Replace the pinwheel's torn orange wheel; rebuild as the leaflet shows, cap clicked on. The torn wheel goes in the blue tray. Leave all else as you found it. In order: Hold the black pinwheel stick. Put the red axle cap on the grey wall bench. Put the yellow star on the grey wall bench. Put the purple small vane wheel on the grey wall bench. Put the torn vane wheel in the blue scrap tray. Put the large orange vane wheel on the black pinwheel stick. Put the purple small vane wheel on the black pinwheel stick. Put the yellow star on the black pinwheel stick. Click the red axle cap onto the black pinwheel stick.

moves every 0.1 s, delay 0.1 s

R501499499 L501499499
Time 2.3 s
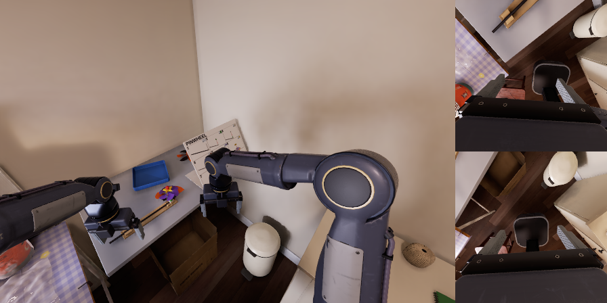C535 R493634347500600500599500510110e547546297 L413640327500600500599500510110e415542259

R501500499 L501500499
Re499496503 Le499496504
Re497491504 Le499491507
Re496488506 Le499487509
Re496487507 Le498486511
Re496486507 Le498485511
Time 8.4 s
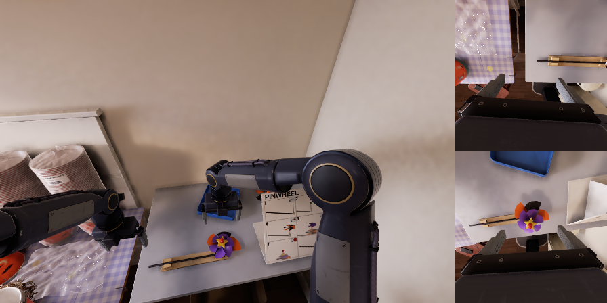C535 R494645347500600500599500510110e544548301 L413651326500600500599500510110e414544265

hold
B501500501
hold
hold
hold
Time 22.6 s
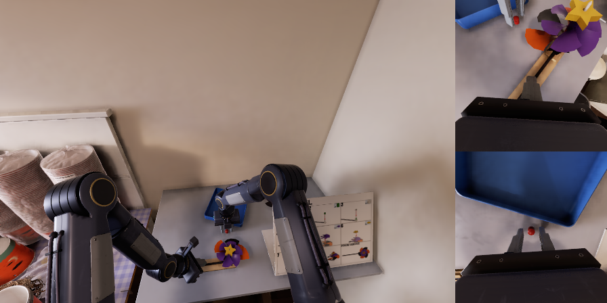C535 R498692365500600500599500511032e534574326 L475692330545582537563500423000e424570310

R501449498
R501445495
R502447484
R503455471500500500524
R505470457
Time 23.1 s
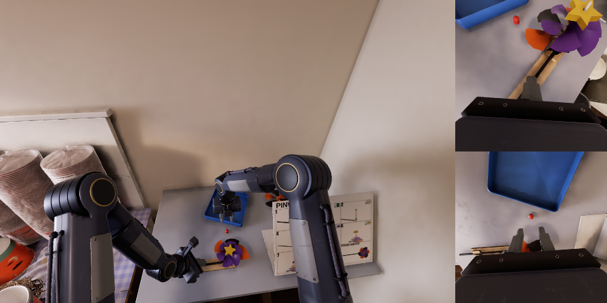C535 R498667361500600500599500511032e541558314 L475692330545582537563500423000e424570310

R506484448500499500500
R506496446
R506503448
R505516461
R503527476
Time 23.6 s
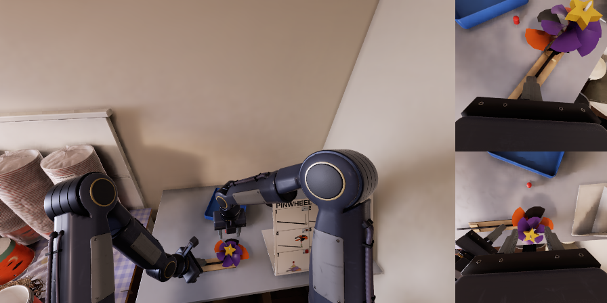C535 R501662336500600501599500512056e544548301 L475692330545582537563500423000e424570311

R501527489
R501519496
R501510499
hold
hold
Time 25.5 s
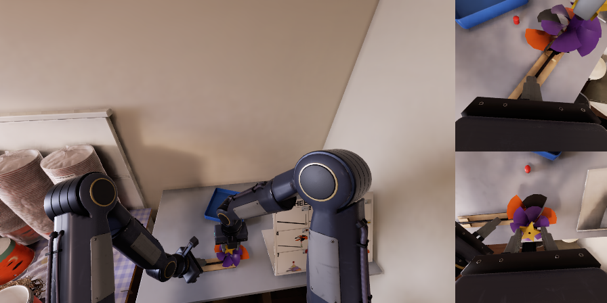C535 R501666332500600500599500512040e543548301 L475692330545582537563500423000e424570310

R509478514500506500500
R517486527500511500500
R524495537500515500500
R526503540500517500500e509511516
R525509538500517500500
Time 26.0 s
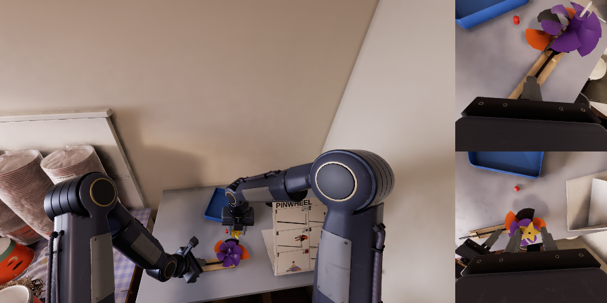C535 R510660347500600500600500492040e549549303 L475692330545582537563500423000e424570310

R521519531500513500500
R516530525501509500500
R509542514501504500500
R504550507
R501551501
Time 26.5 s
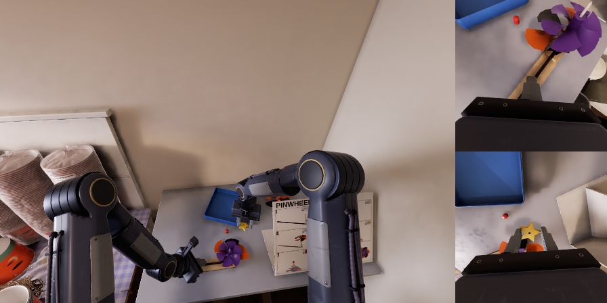C535 R517678358500600500598500478040e547560316 L475692330545582536563500423000e424570310

R500549500
R500540499
R500527499
R501516498
R500508499500500500516
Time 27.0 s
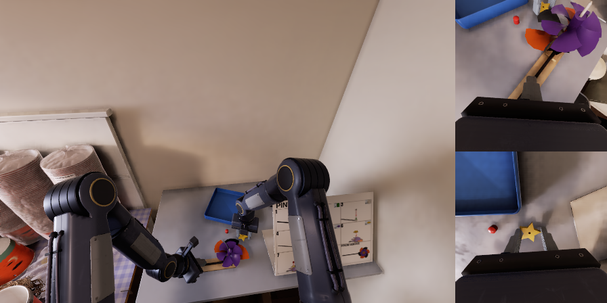C535 R518696358500600500598500478040e542571324 L475692330545582537563500423000e424570310

hold
hold
R500500499
hold
hold
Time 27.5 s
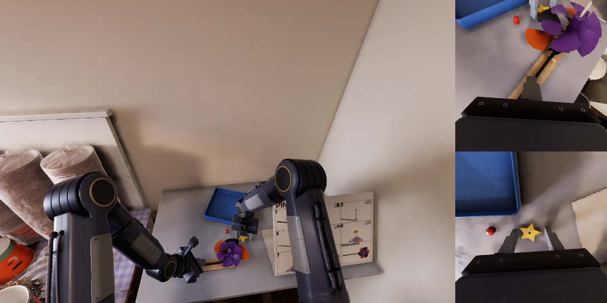C535 R518697358500600500598500478056e541571325 L475692330545582537563500423000e424570310

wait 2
R500493499
R500486499
R500474499
R500464499
R500453499
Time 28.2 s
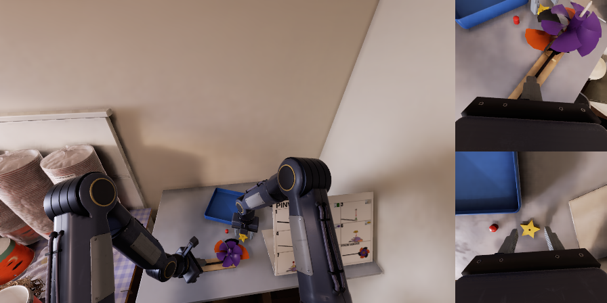C535 R518689358500600500598500478056e544565320 L475692330545582537563500423000e424570310

R499449498
R496451492
R491453486500499500476
R486463477500494500500
R482475471500488500500
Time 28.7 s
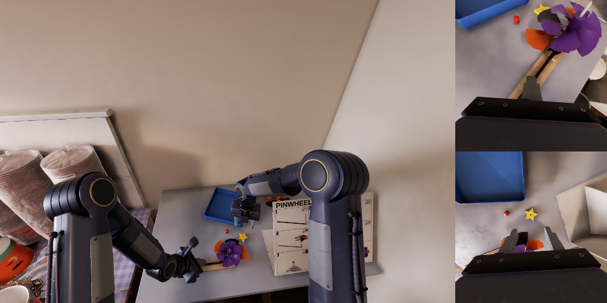C535 R515665355499600501598501479054e548552306 L475692330545582537563500423000e424570310

R478488464500484499500
R474496460500483499500e496493489
R474504460499484500500e493496495
R479512467499487500500
R487524478500492500500
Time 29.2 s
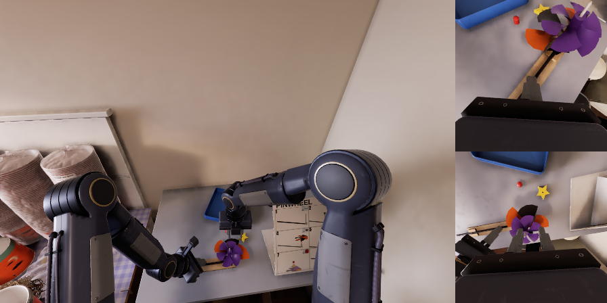C535 R503662336500600500600500506032e545548301 L475692330545582537563500423000e424570310

R494531489
R499527496
R500517498
R500508499
hold
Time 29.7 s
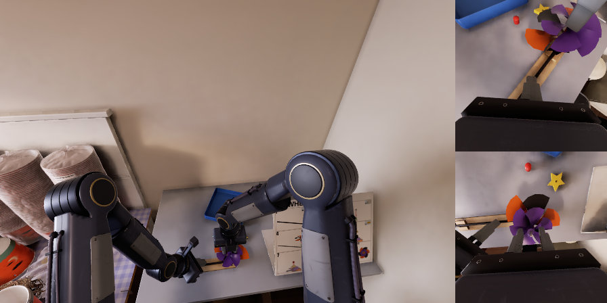C535 R500674332500600500599500511032e538552306 L475692330545582536563500423000e424570310

R501500500
R501500499
R501500499500500500468
hold
hold
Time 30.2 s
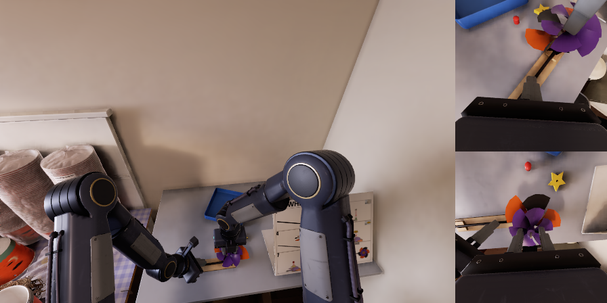C535 R501674332500600500599500511032e538552306 L475692330545582537563500423000e424570310

R500499499
hold
hold
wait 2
R500495499
R500490499
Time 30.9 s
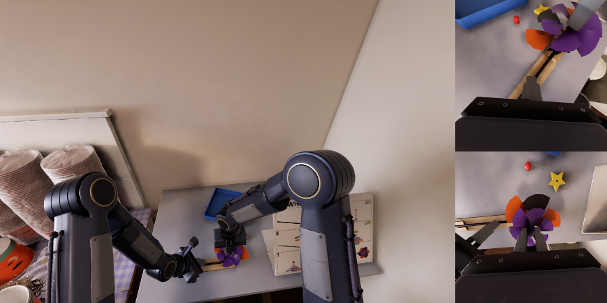C535 R500674332500600500599500511015e539552306 L475692330545582537563500423000e424570310

R500483499
R500477500
R500473499
R499472500500499500500
R495474506500497500500
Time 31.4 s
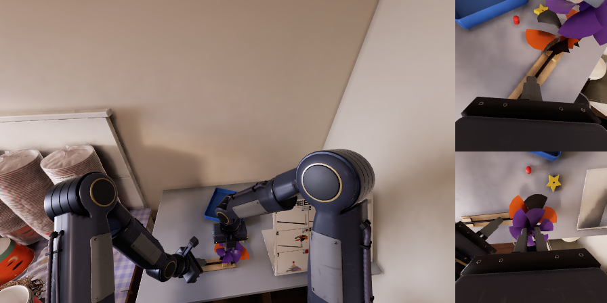C535 R500664332500600500599500511015e544547300 L475692330545582537563500423000e424570310

R488477514500495500500
R478485527499491500500
R470495537500487500500
R465501544500485500500
R464504544501485500500
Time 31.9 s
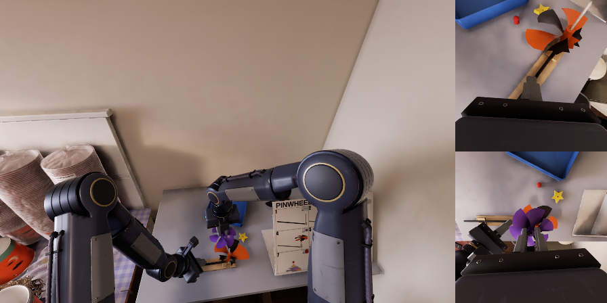C535 R492656343500600500597500524015e541550304 L475692330545582537563500423000e424570311

R468515539501486500500
R473528533501488501500
R482543522500492501500
R491551511
R497555503501500500500
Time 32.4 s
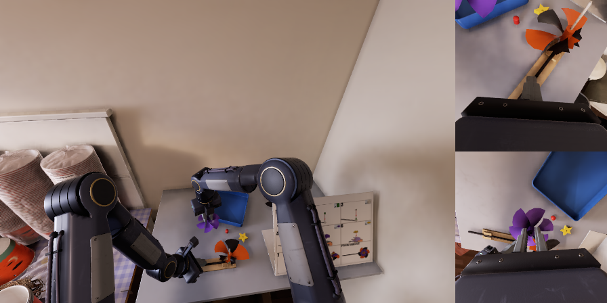C535 R477670362500600499589500545015e527570321 L475692330545582536563500423000e424570310

R500554500e489530517
R501543499
R501531499
R501517499
R501508499501500500517
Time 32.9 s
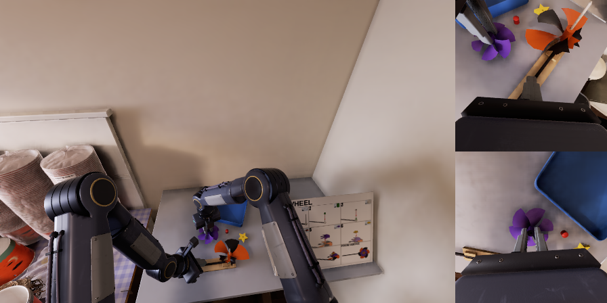C535 R476692362500600500589500545015e522581327 L475692330545582537563500423000e424570310

hold
hold
hold
hold
hold
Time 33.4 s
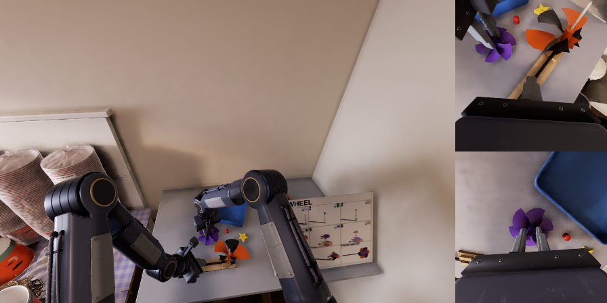C535 R477693362500600501589500545032e522581327 L475692330545582537563500423000e424570310

hold
hold
R501493499
R501484499
R500470499
R500459499
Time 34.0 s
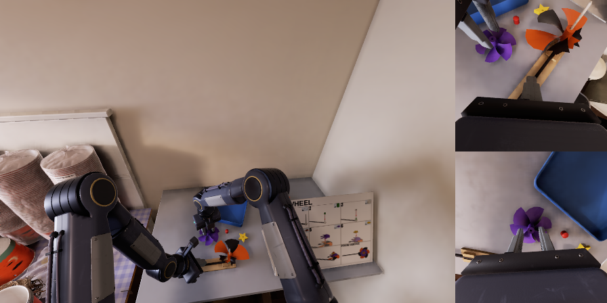C535 R477687362500600501590500545032e524577325 L475692330545582537563500423000e424570310

R502450497
R506447492499501500500
R514453483499504500500
R522461473500509500500
R529476464500513500500
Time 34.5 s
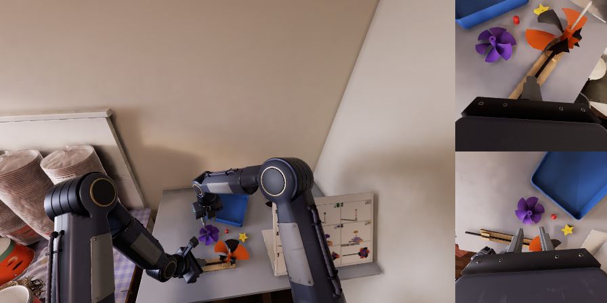C535 R482663356500600500592500539032e533561315 L475692330545582537563500423000e424570310

R533489458500515500500
R535497456499515500500
R534501457499514500500
R528512465500511500500
R520525475500508499500
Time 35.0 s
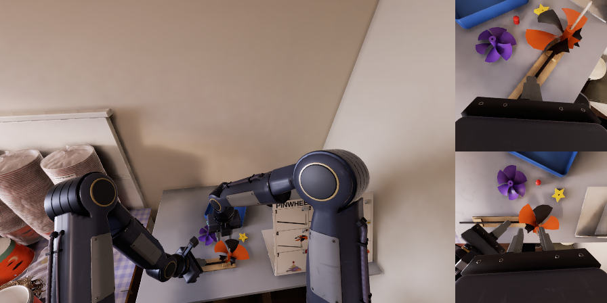C535 R498662336499600501599501516032e542549302 L475692330545582537563500423000e424570311

R511537487499505499500
R504541495
R501533498500500500500
R500521499
R500509499
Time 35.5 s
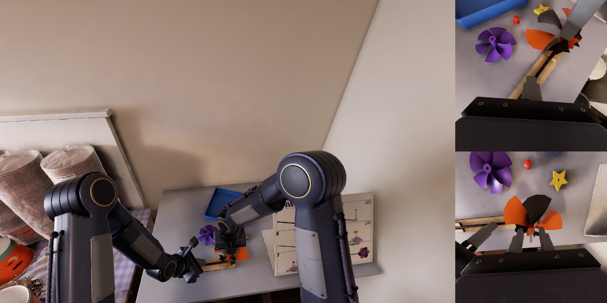C535 R500679332500600500599500511032e535554309 L475692330545582536563500423000e424570310

hold
hold
R500500499500500500468
hold
hold
hold
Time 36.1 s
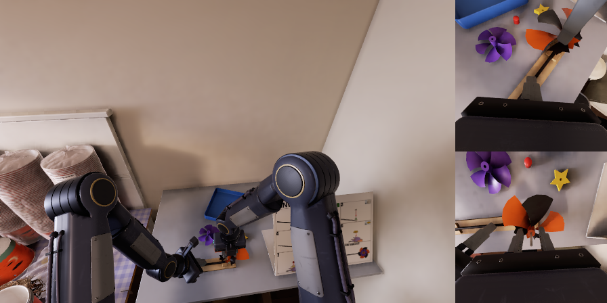C535 R500680332500600500599500511032e535555309 L475692330545582537563500423000e424570310

hold
hold
hold
hold
R501494499
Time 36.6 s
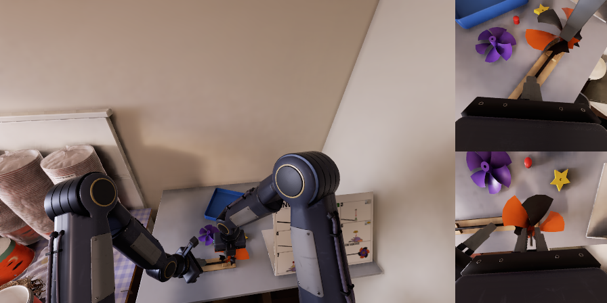C535 R500680332500600500599500511015e535555309 L475692330545582537563500423000e424570310

R501489499e510496496
R500481499
R500475500
R500471499
R500470499
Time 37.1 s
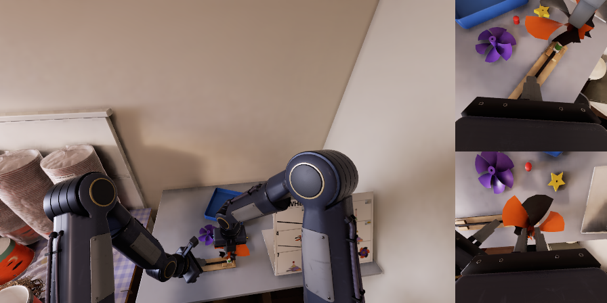C535 R500670332500600500599500511015e541550304 L475692330545582537563500423000e424570310

R500471499
R500471501
R500473507
R500477516
R501486530
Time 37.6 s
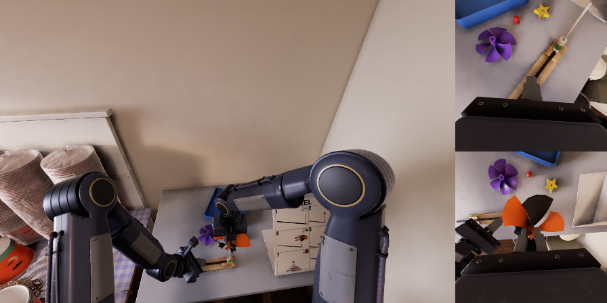C535 R500656336500600500599500511015e547546298 L475692330545582537563500423000e424570310

R500494543
R500499551
R500500554
R500500553
R499500554
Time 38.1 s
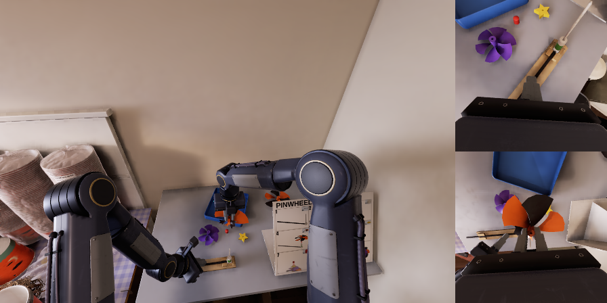C535 R501654361500600499599500511015e544555310 L475692330545582537563500423000e424570310

R499500553
R500500553
R500503553
R500509551
R500520546
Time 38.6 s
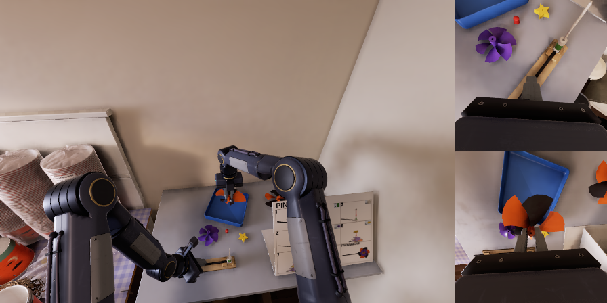C535 R500656386500600499599500512015e539567321 L475692330545582537563500423000e424570310

R500531540
R499541528
R500548517
R500551508
R500547502
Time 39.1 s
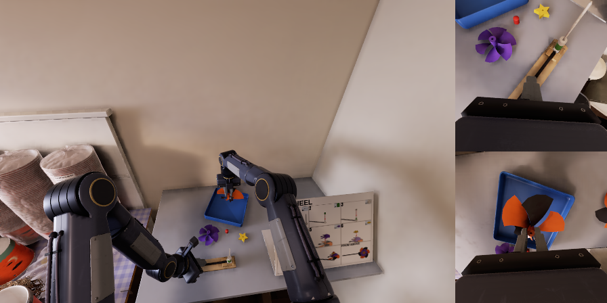C535 R501677402500600500599500511015e531593334 L475692330545582537563500423000e424570310

R499539499
R500526499
R501515499
R500508499500500500517
R500502499
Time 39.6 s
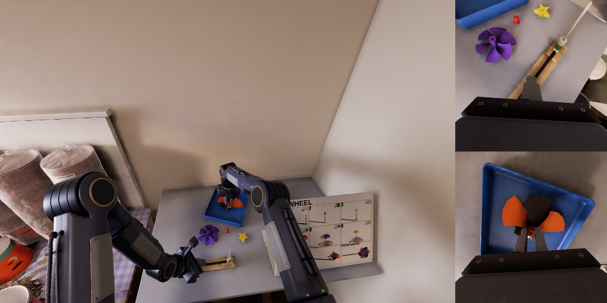C535 R500691402500600500599500511015e530601336 L475692330545582537563500423000e424570310

hold
hold
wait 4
R500499498
hold
hold
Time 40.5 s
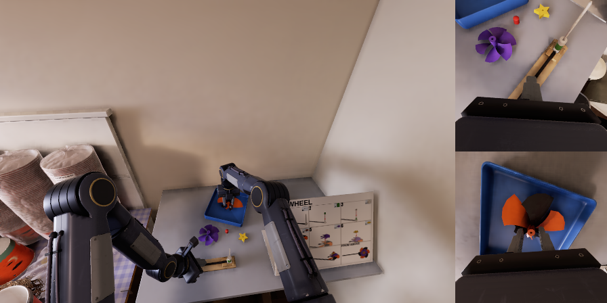C535 R500691402500600500599500511032e530601336 L475692330545582537563500423000e424570310

hold
R501493499
R501485499
R504473500
R510467500
R524471502501500501500
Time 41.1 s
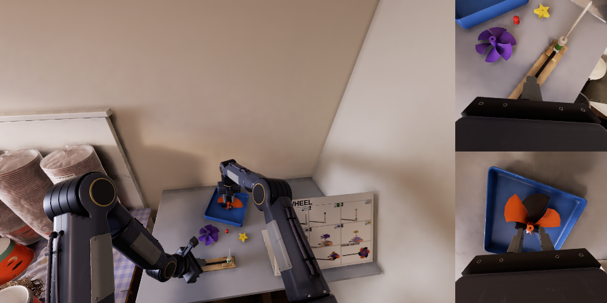C535 R502682402500600500599500512032e532594335 L475692330545582537563500423000e424570310

R539482505502500501500
R550492507502500500500e534490499
R553497507502500500500
R555499508502500500500
R555499508503500500500
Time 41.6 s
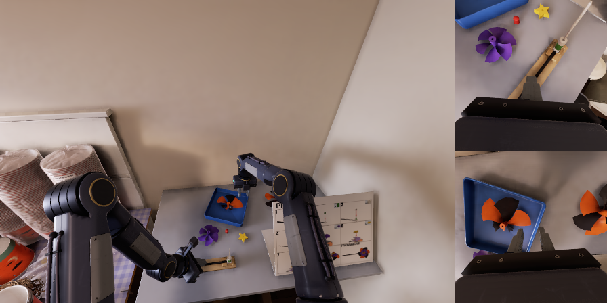C535 R526677405499600504599500512032e548588334 L475692330545582537563500423000e424570310

R554500508
R555499508502500500500
R555500508502500501500
R555499508503500500500
R554499507503500500500
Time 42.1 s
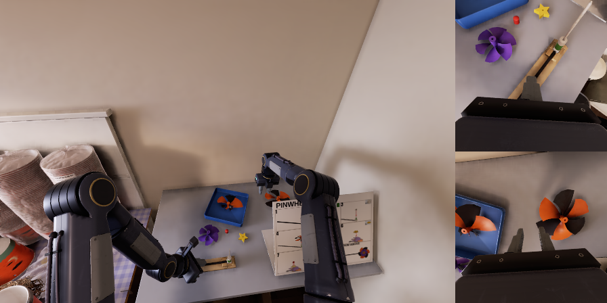C535 R554677410499600508599500512032e562589333 L475692330545582537563500423000e424570310

R550501507503500500500
R540511505
R526520503
R511521501
R504516500
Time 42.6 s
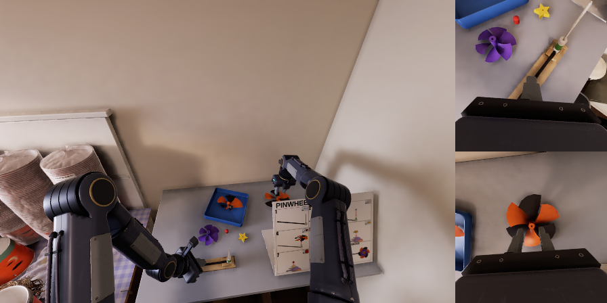C535 R572684412498600510599500512032e570597333 L474692330544582537563500423000e424570310

R500509499
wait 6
R499499499
hold
hold
R499501499
